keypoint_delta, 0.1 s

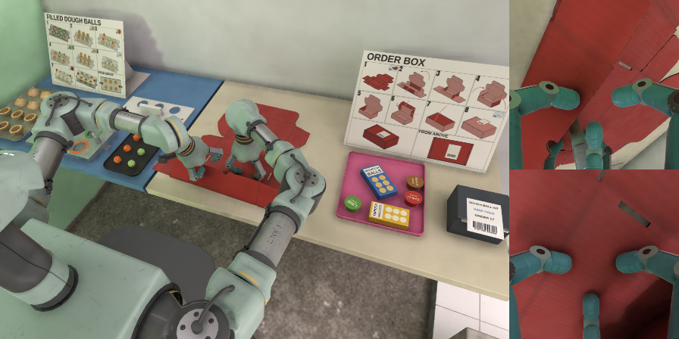R -81 789 671, -1 100 0, -36 0 -93, 49, tips 0 -33 134, 28 16 134, -30 13 134. L -215 737 672, 16 90 40, -64 -21 74, 37, tips 0 28 132, 21 -12 131, -24 -14 132. Base. Camera 1593, -6 76 65, 100 8 0

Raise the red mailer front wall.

R501521498505500509497501488t500499501i507504507m496508505 L498485482495502498500503491t500501500i503502502m500500500 B500500500
